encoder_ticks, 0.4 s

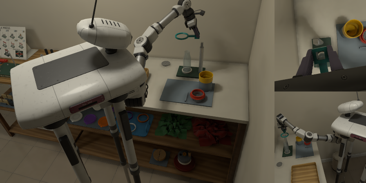R joints -59 105 71 54 74 95 35, 843 271 332, 32 -24 -92, -60 -80 0, 31. Torso joints 661. Base. Camera -76 -905 1104, 27 72 -64, 89 -44 -12
1377,3248,2857,2663,2886,3133,2450,31,661,0,0,2048

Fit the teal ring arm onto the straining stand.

1388,3222,2862,2648,2885,3141,2541,0,661,0,0,2048
